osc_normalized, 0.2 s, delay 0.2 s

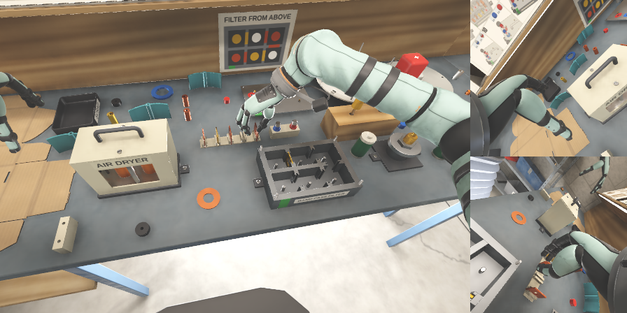R 505 -136 945, 3 3 -100, 0 100 3, 14, tips 13 26 105, 20 52 105, 5 53 105. L 460 260 1075, 0 0 -100, -100 1 0, 81, tips 13 10 103, 18 -89 104, 3 -90 105. Base. Head -10 46. Camera 143 -14 1349, 58 -13 -81, -18 -98 3

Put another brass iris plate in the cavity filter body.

[0.113, 0.181, -0.086, -0.017, 0.028, 0.006, 0.64, 0.000, 0.000, 0.000, 0.000, 0.000, 0.000, 0.000, 0.000, 0.000, -0.001, 0.003, 0.000, 0.000, 0.000, 0.000, -1.00, 0.000, 0.000, 0.000, 0.000, 0.000, 0.000, 0.000, 0.000, 0.000, 0.000, 0.000, 0.000, 0.000, 0.000]
